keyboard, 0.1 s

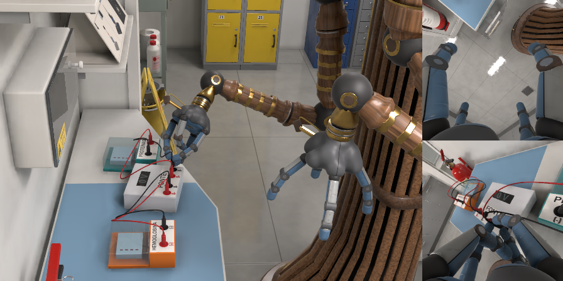R -85 1012 1572, -42 58 -70, 27 82 51, 0, tips 0 34 122, 12 0 179, 1 37 179, -9 0 177. L 275 809 1086, -10 99 3, 6 -2 100, 195, tips 0 110 179, 110 0 179, 0 -110 179, -110 0 179. Base. Camera 1127, 2 52 86, 100 -3 0

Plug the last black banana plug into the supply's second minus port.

R> w1
